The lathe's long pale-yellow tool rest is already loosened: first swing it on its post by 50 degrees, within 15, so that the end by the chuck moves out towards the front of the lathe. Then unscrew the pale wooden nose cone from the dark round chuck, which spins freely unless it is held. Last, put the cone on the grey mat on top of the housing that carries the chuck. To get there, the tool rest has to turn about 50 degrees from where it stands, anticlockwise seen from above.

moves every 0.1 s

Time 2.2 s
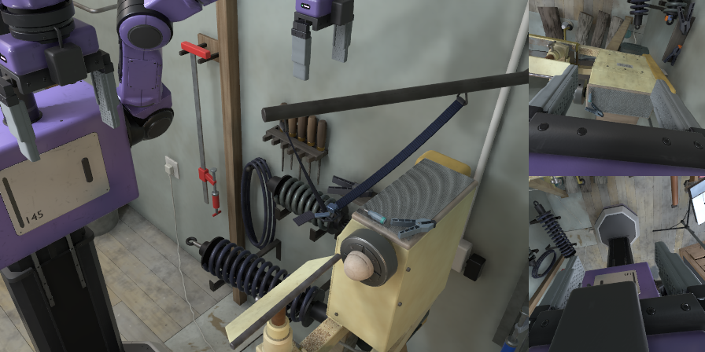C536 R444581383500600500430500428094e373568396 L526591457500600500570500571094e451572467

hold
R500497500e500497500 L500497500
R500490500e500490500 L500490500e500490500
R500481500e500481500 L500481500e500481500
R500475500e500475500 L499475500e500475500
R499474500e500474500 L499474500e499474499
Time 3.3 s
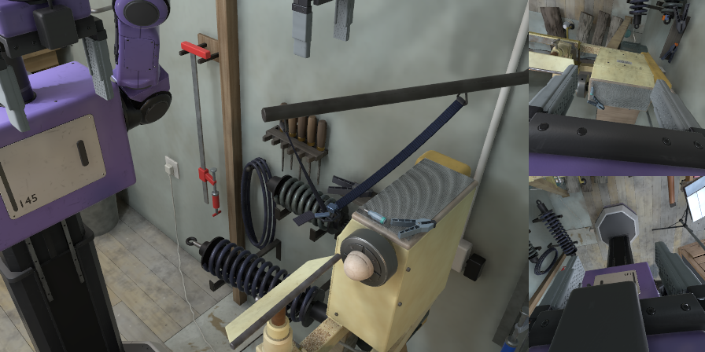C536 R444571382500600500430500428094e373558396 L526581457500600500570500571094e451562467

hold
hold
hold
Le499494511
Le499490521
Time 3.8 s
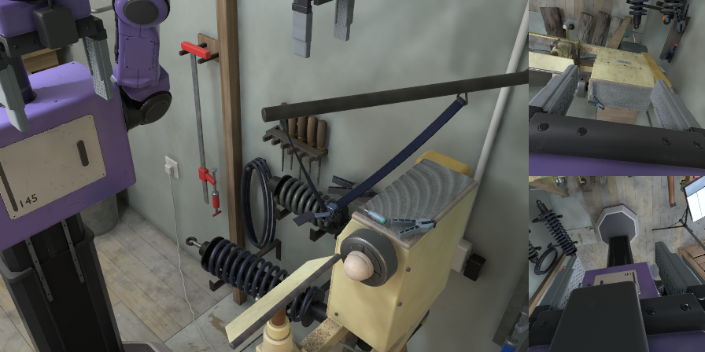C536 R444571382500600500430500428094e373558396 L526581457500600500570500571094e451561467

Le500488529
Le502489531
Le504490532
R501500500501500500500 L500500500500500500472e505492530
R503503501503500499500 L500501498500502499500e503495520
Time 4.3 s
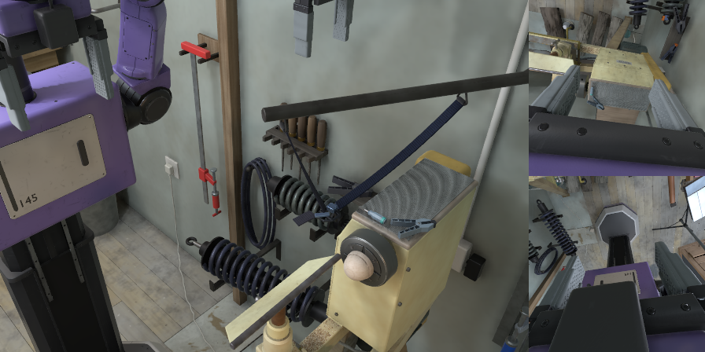C536 R444571383500600500430500428094e373558396 L526581458500600500570500571089e451557480

R506507503507501498500 L501504495501504499500
R510513505513501496500 L502509491502507498500
R513518507519502495500 L504513487503510497500
R516521508522502494500 L505517484503513497500
R517521509523502493500 L505519482504515497500
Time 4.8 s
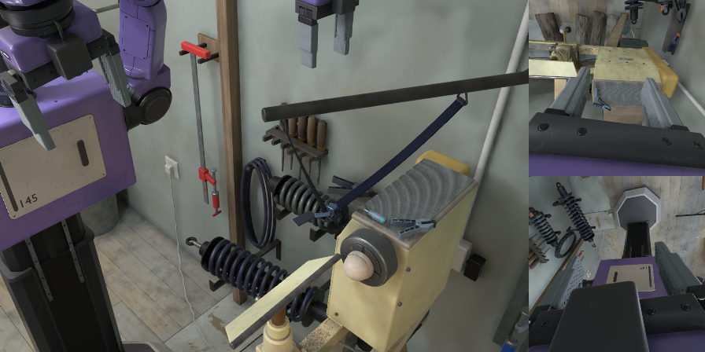C536 R449577385506597522429520432094e372559391 L528586453503600503579495562066e451557480

R518521510523502493500 L506520482504516496500
R519521510523503493500 L506520482504516496500
R520521510523504492500 L506519482504515496500
R521522510523505491500 L505519481504515496500
R523523509522506490500 L506520481504515496500
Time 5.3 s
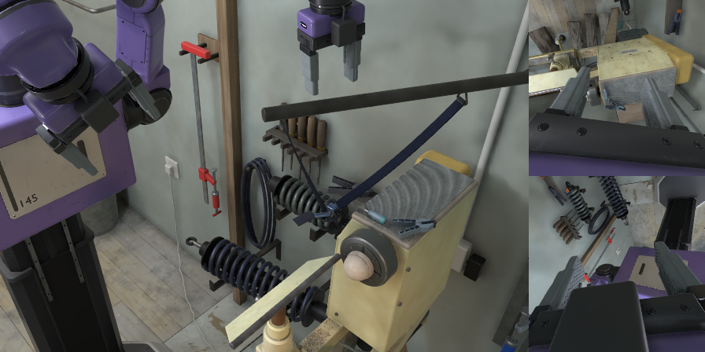C536 R457586390518584552430548447094e369562382 L530594445510599508590488542066e450558475

R525524509522508490500 L506520481504516496500
R525524509521509490500 L506520482504516496500
R526524509521509490500 L506520482504516496500
R528525509519511490500 L506520481504516496500
R529527508517513489500 L506520481503515496500
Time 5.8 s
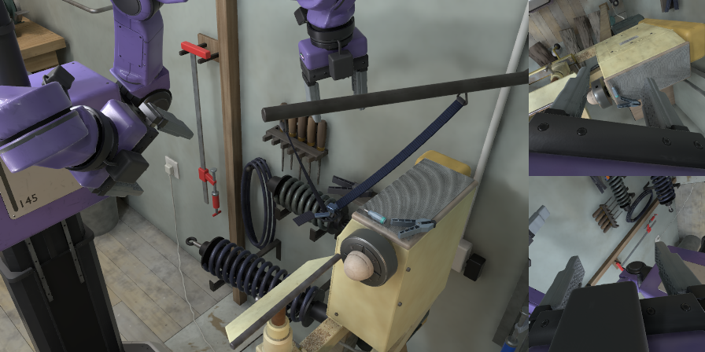C536 R468596394536562570433569473094e367565374 L533603438517598511596481519066e450560471

R531529508515515489500 L506519481503515496500
R532530507514516489500 L506519481504515496500
R533532507512518489500 L506519481504516496500
R533533506509519489500 L506520481504516496500
R533535504506521490500 L506520481504516496500
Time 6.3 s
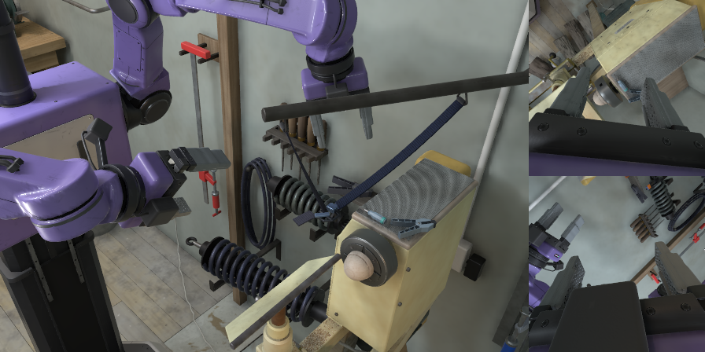C536 R482609397561541568442582502094e367568369 L536611429525596511597475496066e450562467

R533535504502522491500 L506520481504516496500
R531535503499523492500 L506519481504516496500
R530534502496524493500 L506519481504516496500
R528534501493524495500 L506520481504515496500
R526534500491523497500 L506520480503515496500e505503496
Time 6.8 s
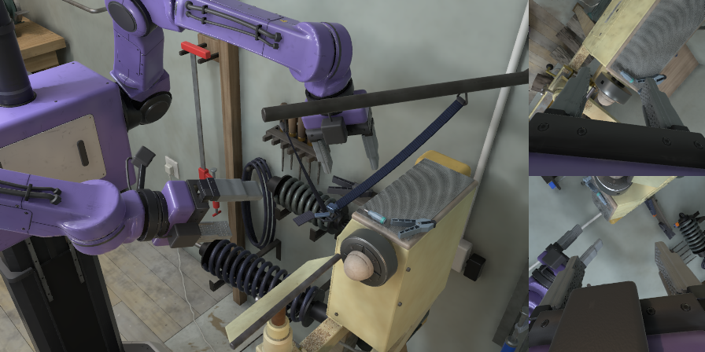C536 R495624398583535543455588517094e371575363 L538620422533594511592471473066e451564463

R523532499490522500500 L506519480503515496500e508502499
R521530498490522502500 L506519480503516496500e508503499
R519526497489522503500 L506520480504516496500e506505496
R518524497489522504500 L506520481504516496500
R517521498490522505500 L505520481504515496500
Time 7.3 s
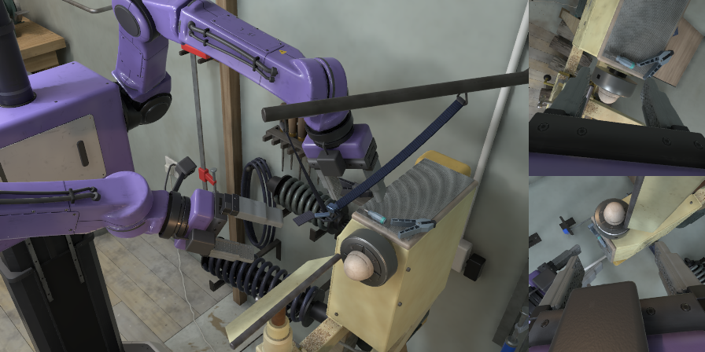C536 R504636397590542510457588517094e380589356 L541628413540591508582469451066e454566461

R516520498491522507500 L505519481504515496500
R514519499493522509500 L505518481503515496500
R512518498495521511500 L505516483503514496500
R510517497496521513500 L504512487502510497500
R508515498498521513500 L502509491502507498500
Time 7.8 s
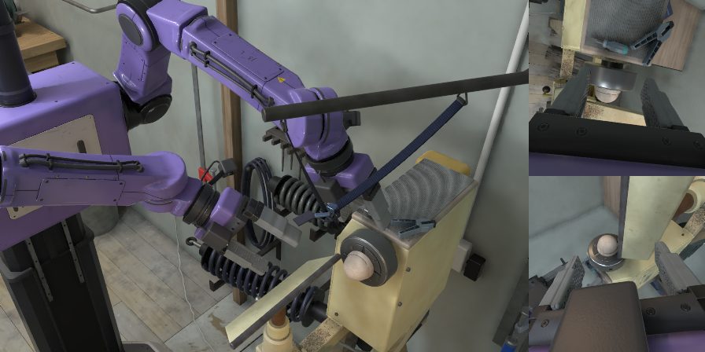C536 R509644396581555480450583523094e393585369 L543635406545589504569468435066e456568458

R505514499500520514500
R502513500503519515500
R499511500505518516500
R497511501506517516500 L500500500
R497510501507517515500
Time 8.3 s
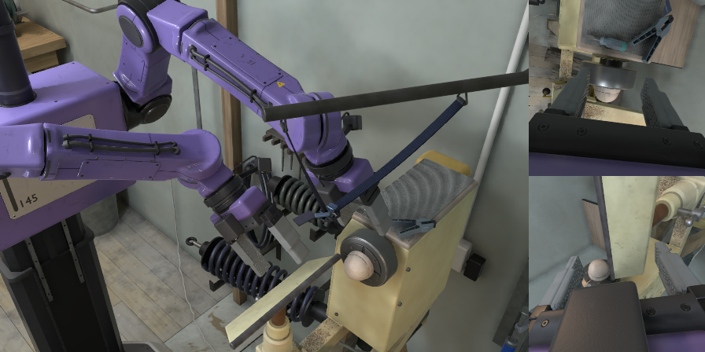C536 R510649395559572464442570542094e403585381 L543636405546589503568468434066e456569457

R497510501507516515500
R497508501506513512500
R497506502504510509500
R498503501502506505500
hold
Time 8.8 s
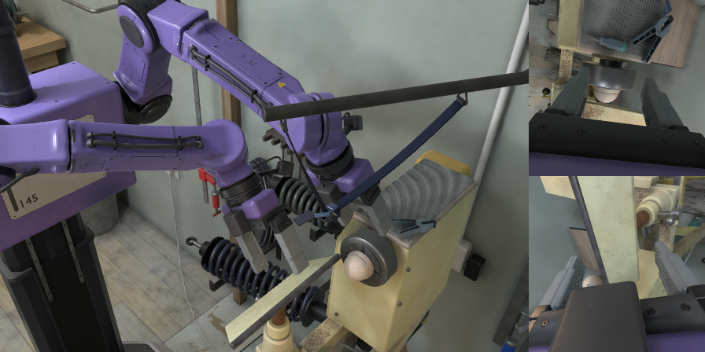C536 R509652396542582461440558556094e408590388 L543636405546589503568468434066e456569457

hold
hold
R500500500500500500496
R502502499
R504506497
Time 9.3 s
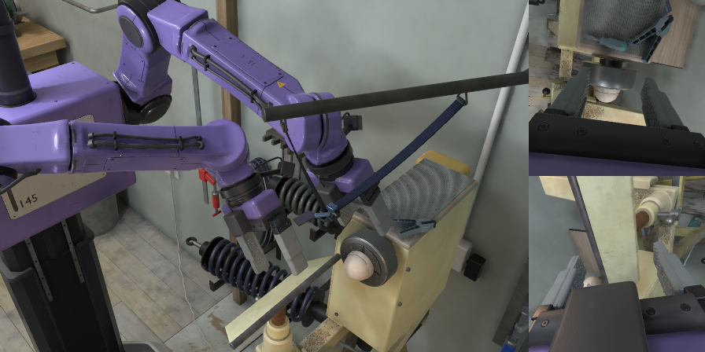C536 R509652396542582461440557556090e409590388 L543636405546589503568468434066e456569457

R507513493
R510519490
R513524487
R514524487
R512520489
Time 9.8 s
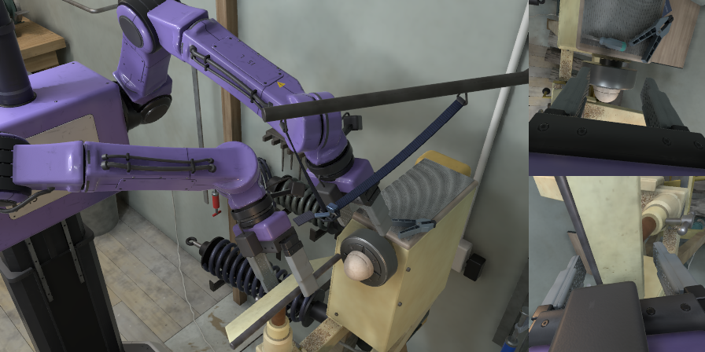C536 R514661391542582461440557556090e412596388 L543636405546589503568468434066e456569457

R508514493
R504508496
hold
hold
R500499500500499500460
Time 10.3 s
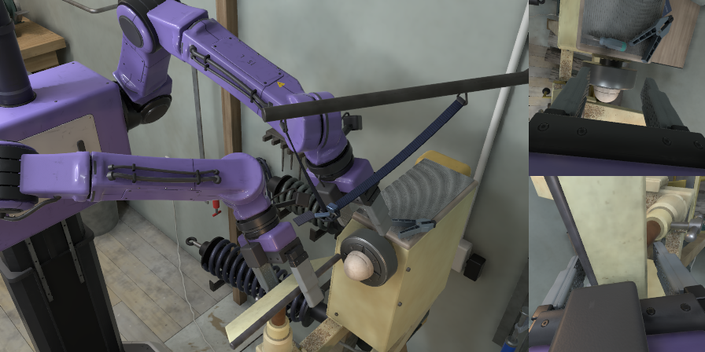C536 R515664390542582461440557556088e414600389 L543636405546589503568468434066e456569457

R500499500500499500460
R500498498499500500460
R496500496499500500460
R496501496499500501490 L498499498
R495501496498497502490 L498499497
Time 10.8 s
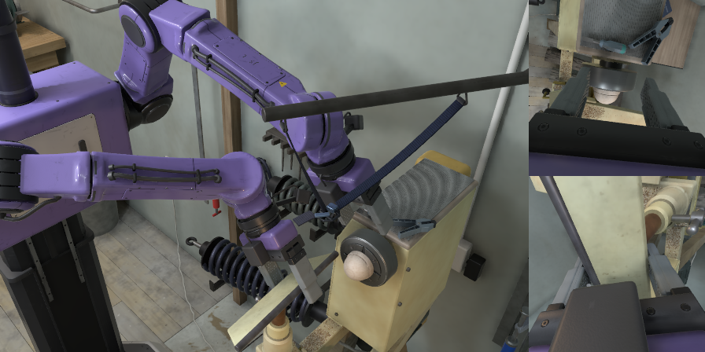C536 R516663391544582463441558556072e413599388 L544636406546589503568468434066e456569457

R495501497498492502490
R495501498497485502500
R495501499497480502500
R495501500497477502500 L498499499
R494501500497475502500
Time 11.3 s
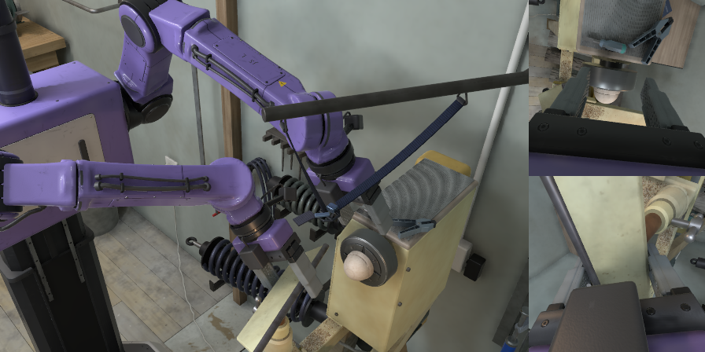C536 R516663393552582474429558541072e410599382 L543636406546589503568468434066e456569457

R494501500497475502500
R494501499497475502500
R494501499497475501500
R494501498497475501500
R494501498497475501500
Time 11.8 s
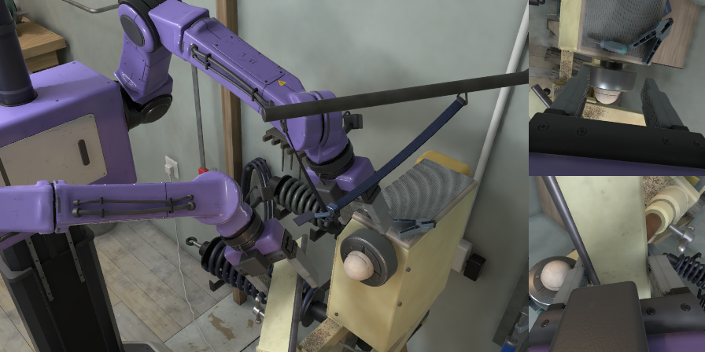C536 R515663396557582494419558512072e406601372 L543636406546589503568468434066e456569457

R494501497498476500500 L499500497
R494501496498477500500
R495501495498480500500
R496501494498487500500
hold
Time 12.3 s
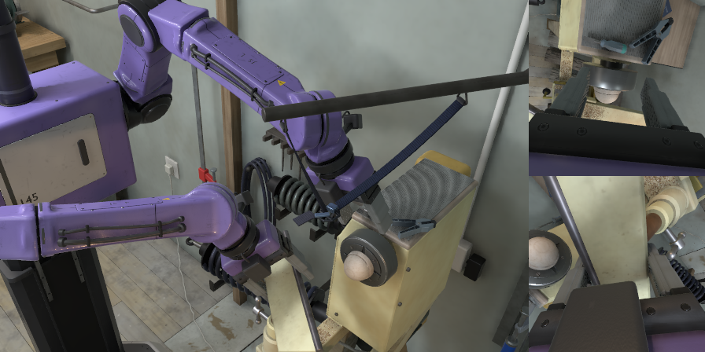C536 R513663398557582510419558488071e403605366 L543635406546589503568467434066e456569457

hold
hold
hold
R499500497500500500500
hold
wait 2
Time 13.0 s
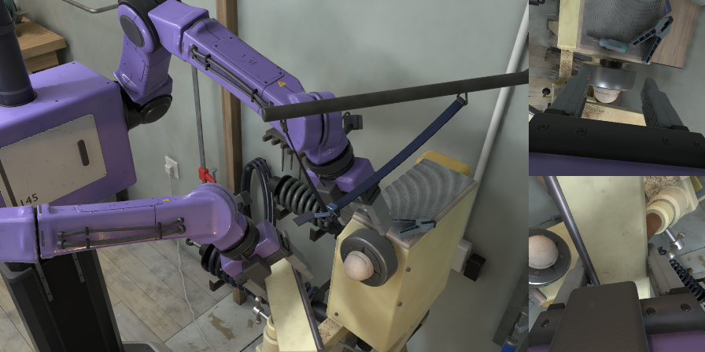C536 R513663398557582511419558488071e403605366 L543636406546589503568468434066e456569457

R499500499
L499500499
hold
hold
R499500500
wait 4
R499500500500500500519
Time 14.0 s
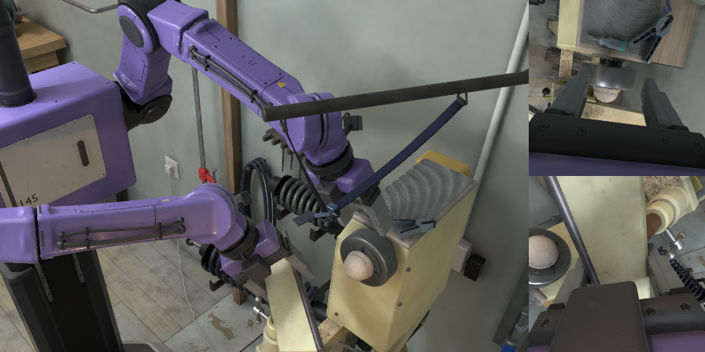C536 R513663398557582511419558488071e403605366 L543636405546589503568468434066e456569457

hold
hold
R500499500
R498496498499500500500
R494490493498500500500
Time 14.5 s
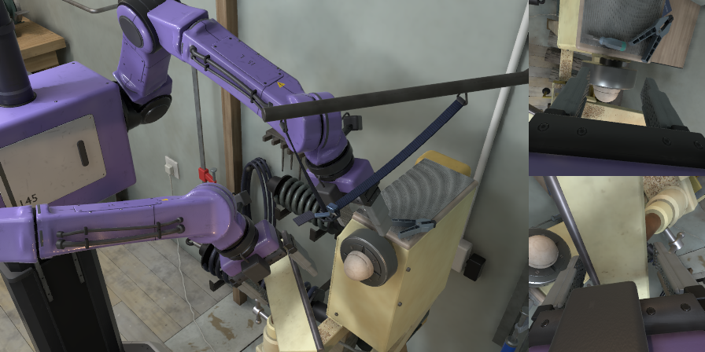C536 R512662398557582510419558487090e403605366 L543636405546589503568468434066e456569457

R488478490
R482462491
R482457494e482483490
R487469498e490501489
Re499522488
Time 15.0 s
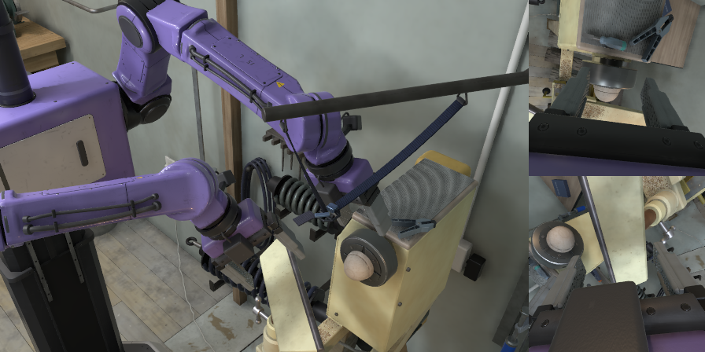C536 R507650395557582509420558487090e397600362 L543636405546589503568468434066e456569457

Re504535488
Re506542490
R501500499e506543493 L501500500
R500498499500500500460e507541497
R498485501498499499460e505522500
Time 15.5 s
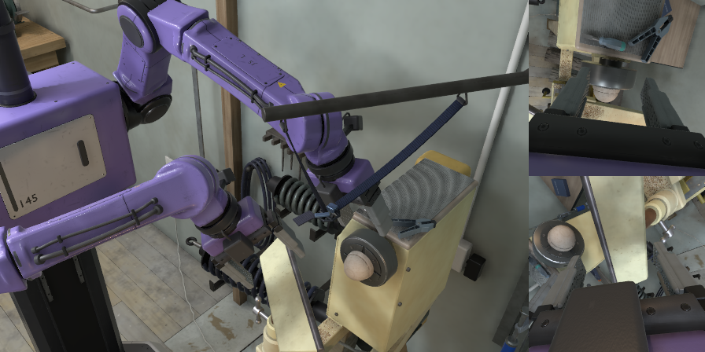C536 R507649395557582510419557486090e398616358 L543636405546589503568468434066e456569457

R496472502496498499460
R497469507491495498500
R499476511486492497500
R502486515482489496460
R504490516481488495460
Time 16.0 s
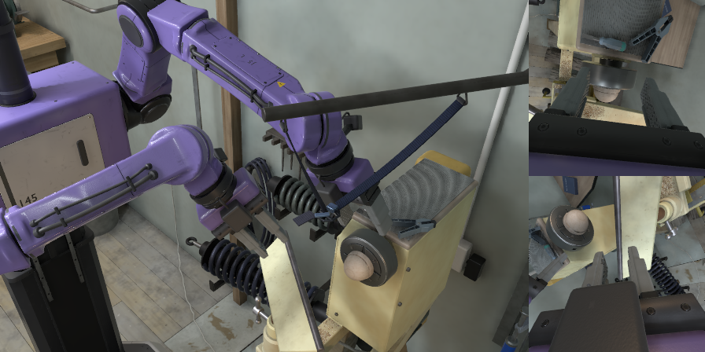C536 R506639399559580502424557469015e400612360 L543636405546589503568468434066e456569457

R505492516480488495471
R504492517480488495500
R504492517480488495500
R504492517480488495500
R506493517480488495500
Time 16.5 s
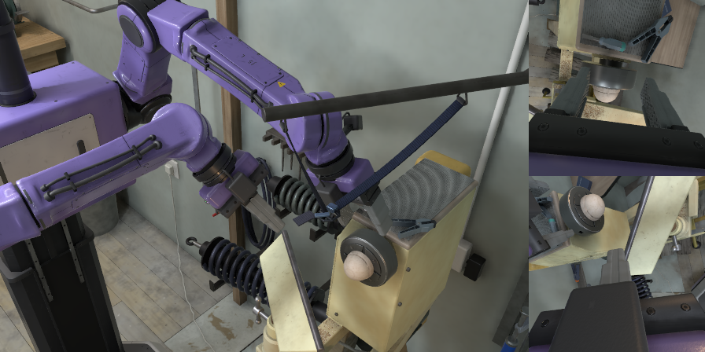C536 R508636406566575490436549441000e402606364 L543636405546589503568468434066e456569457

R508494516480488496500
R512498514480488496500
R515500513480488495500
R517504513480487495500
R518504513480487495500 L499501499
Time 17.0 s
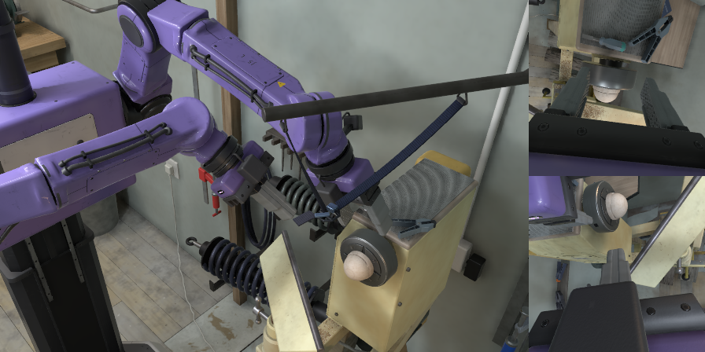C536 R514636411573566482451532419000e405602371 L543636405546589503568468434066e456569457

R518504513480487495500 L497505496e502501501
R518504513480488495500 L493512491e503502500
R518504513480488495500 L487524482e505506495
R518504513481488495500 L482536474499501500500e506511490
R519510511483489496500 L485543473e510514488
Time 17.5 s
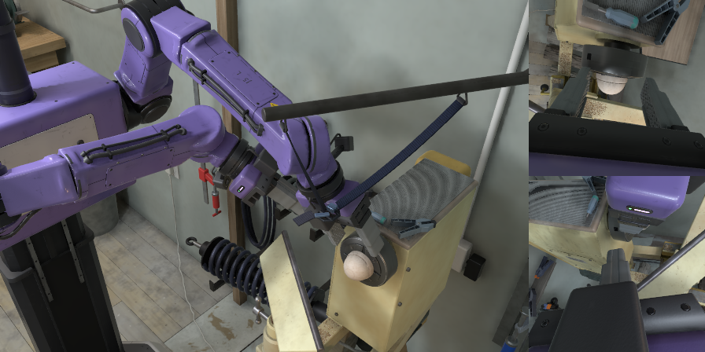C536 R521638417581555479468510406000e409601378 L539644399546589503567467434066e457571456

R521516509486491496500 L492545477e514517487
R524528504490494497500 L503544486
R527538502e515528515 L512542494500500500496
R527542498e515532515 L516536500
R525539496e513534514 L516530502
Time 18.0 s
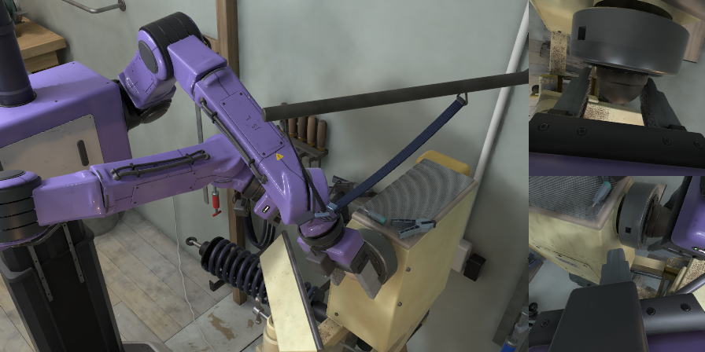C536 R532650418584550478475499403000e415609384 L541661395546589503567468434062e464578450

R519527494e509525511 L512522501499500500500
R512516493 L507514501
R507507494 L505509501
R504503496 L504507501
hold
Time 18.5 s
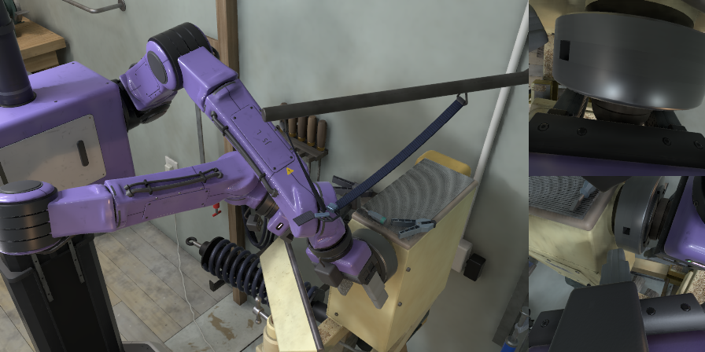C536 R536656416584550478475500403000e418616388 L545667395546589502567467434062e467582449

hold
hold
L500500500500500500460
L500500500500500500460
L500500500500500500460
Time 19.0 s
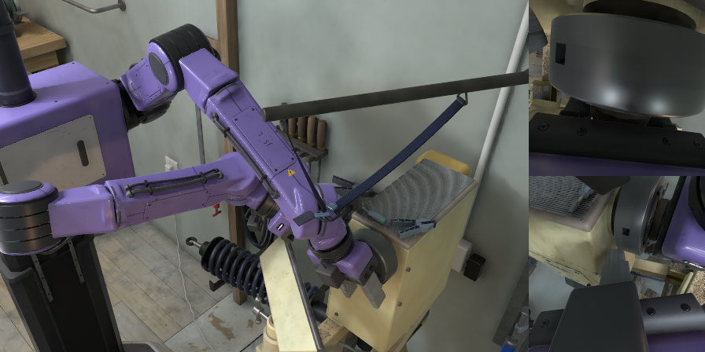C536 R537656416584550478475500403000e418616388 L545668395546589502567467434047e468583449

L500500500500500500490
L500500500500500500490
L500500500500500500490
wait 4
R504500496 L502506500
R508500492 L505511499
R510500489 L507515499
R513500487 L509519499
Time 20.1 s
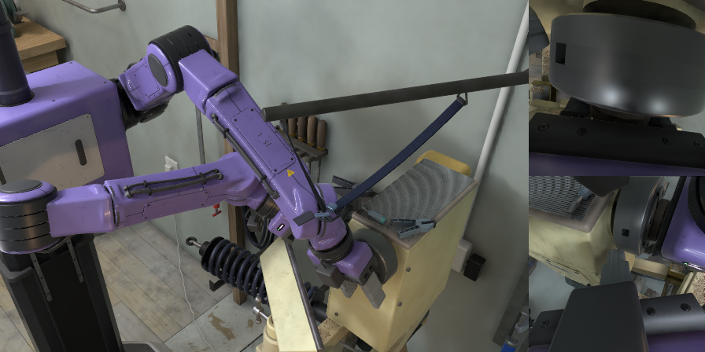C536 R537656416584550479476500403000e418617388 L545668395546589502567467434047e469584448

R515500485 L510522499
R516499484 L511524499
hold
hold
hold
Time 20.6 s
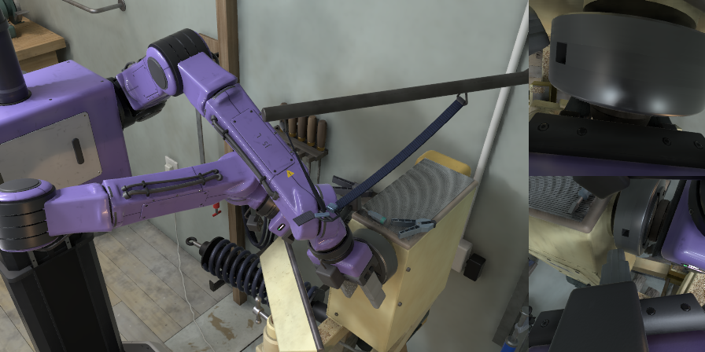C536 R537656416584551480477501403000e418618389 L545668395546589503567467434047e470586448

R516498485 L510525502
R516497485 L510526504
R516496485 L510527505
R516495485
hold
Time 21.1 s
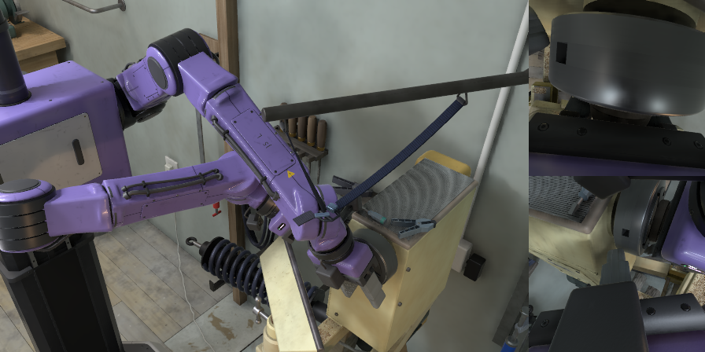C536 R537656416583552481477501403000e418618389 L545668395546589504568468433047e470585448

hold
hold
R517496484 L511528503
R518496483 L512528502
R518495482498502496500
R518494482 L512528501
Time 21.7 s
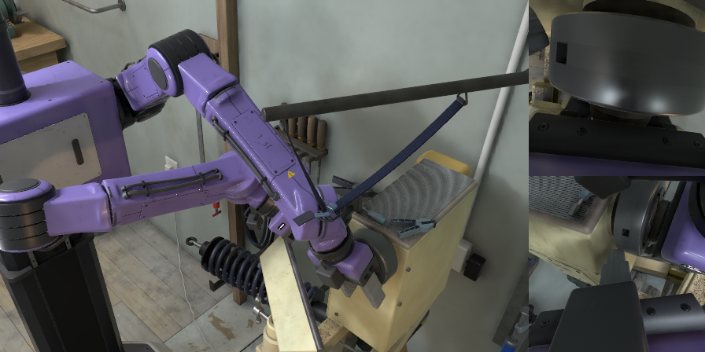C536 R537656416583552481477501403000e418618389 L545668396546589504568469433047e470586448

R518494482497502495500 L513529501497500499500
R519494482
R519495482497502495500 L513528500497500499500
R519496481 L514528500497500499500
R519497481498502495500 L514527499496500499500
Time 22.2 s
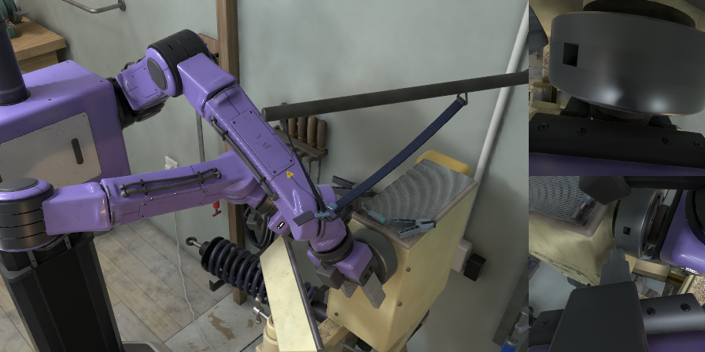C536 R537654416585549481477501403000e418618389 L545668395547588503567467434047e470586448

L514527498
R519499481498502495500 L513525498496500499500
R518499482 L512523498497500499500
R517499483498502496500 L512521497497500499500
R516499484498503496500 L511518497497500499500
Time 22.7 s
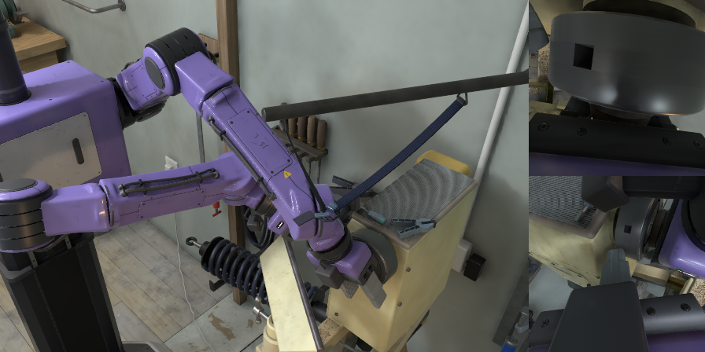C536 R537653415587546480477500403000e418617388 L546668395549587501566464434047e469585448

R514499485 L509515496497500499500
R512499487499502497500 L508512495497500499500
R511499488 L506508495
R509498490500502497500 L505505495497500500500
R508498491 L504504495498500500500
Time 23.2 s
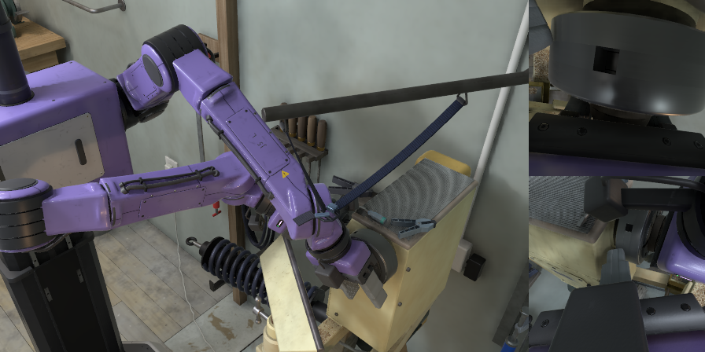C536 R537651415588543479476500403000e417616387 L546667395550586499566461435047e467584448

R507498492500501498500 L504503495498500500500
hold
L503503496
R506503493500501500500 L503503496
hold
hold
